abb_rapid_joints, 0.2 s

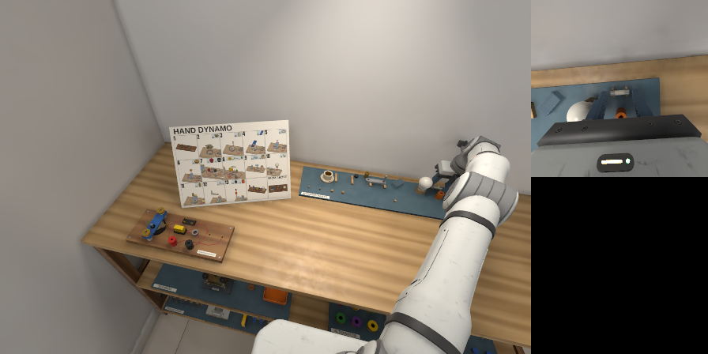R joints 28 73 37 9 57 -32, 790 -350 48, 28 0 -96, 1 -100 0, 45. Torso joints 556. Base. Camera 3 169 730, 69 16 -71, 23 -97 0
MoveAbsJ [27.7,72.7,36.5,9.0,56.9,-32.1], vmax, fine, tool0;
g_MoveTo 44.6;
Set_torso [556.2];
Set_base [0.0,0.0,0.0];

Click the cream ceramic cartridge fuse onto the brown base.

MoveAbsJ [27.7,73.8,36.3,9.1,56.0,-32.3], vmax, fine, tool0;
